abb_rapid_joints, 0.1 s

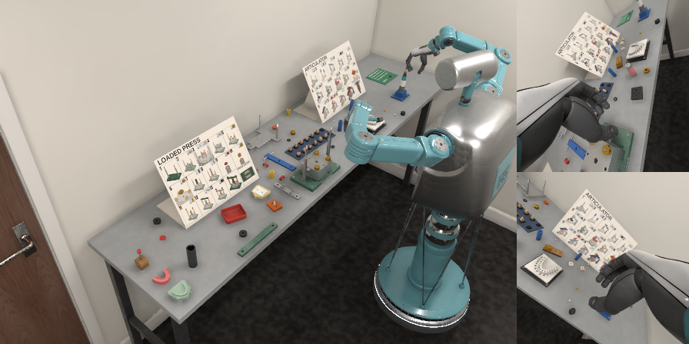R joints 131 81 -92 124 86 -85 43, 431 -350 297, 0 0 -100, 100 0 0, 29, tips 15 25 124, 23 69 125, 7 69 125. L joints 130 60 -116 129 84 -50 34, 439 172 191, 0 0 -100, -77 63 0, 34, tips 16 -22 125, 24 -72 126, 7 -72 125. Torso joints 288. Base. Camera -367 1674 1388, 51 -57 -64, -75 -66 0
T_ROB_R: MoveAbsJ [130.9,80.9,-91.6,123.8,86.1,-85.5,43.0], vmax, fine, tool0;
T_ROB_R: g_MoveTo 29.1;
T_ROB_R: Set_thumb [14.9,24.6,124.2];
T_ROB_R: Set_index [23.4,68.9,125.1];
T_ROB_R: Set_middle [6.6,68.7,125.4];
T_ROB_L: MoveAbsJ [130.1,59.6,-115.9,129.1,83.8,-49.9,34.1], vmax, fine, tool0;
T_ROB_L: g_MoveTo 34.4;
T_ROB_L: Set_thumb [15.5,-22.3,124.8];
T_ROB_L: Set_index [24.3,-71.8,125.5];
T_ROB_L: Set_middle [6.5,-71.6,125.2];
Set_torso [287.9];
Set_base [0.0,0.0,0.0];

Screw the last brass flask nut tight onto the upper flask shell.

T_ROB_R: g_MoveTo 29.0;
T_ROB_R: Set_thumb [15.0,25.4,124.5];
T_ROB_R: Set_index [23.4,68.9,125.0];
T_ROB_R: Set_middle [6.6,68.8,125.4];
T_ROB_L: MoveAbsJ [129.8,51.0,-113.4,130.1,82.2,-48.9,41.6], vmax, fine, tool0;
T_ROB_L: g_MoveTo 34.6;
T_ROB_L: Set_thumb [15.4,-22.7,124.8];
T_ROB_L: Set_index [24.3,-71.9,125.5];
T_ROB_L: Set_middle [6.3,-71.9,125.2];
Set_base [0.0,0.2,0.0];
